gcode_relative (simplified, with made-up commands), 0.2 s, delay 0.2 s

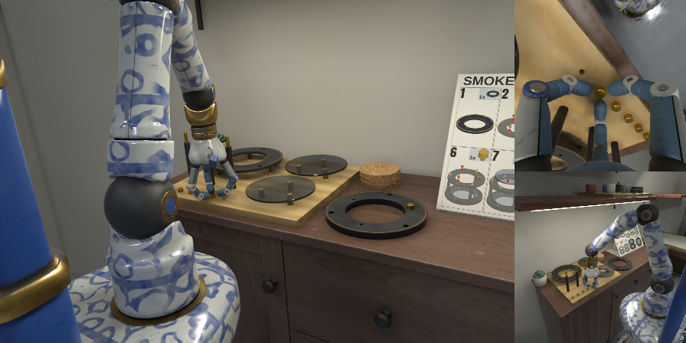R 400 162 23, 0 0 -100, -34 94 0, 23, tips 0 -20 132, 17 10 133, -17 10 133. Base. Camera -363 -544 431, 76 56 -33, 57 -82 -9

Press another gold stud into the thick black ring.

G91 G1 X0.0 Y0.0 Z0.0 A0.0 B0.0 C0.0 S9.4
M100 (thumb) 0.0 2.6 1.0
M100 (index) -3.5 -0.9 0.1
M100 (middle) 3.4 -1.9 0.1
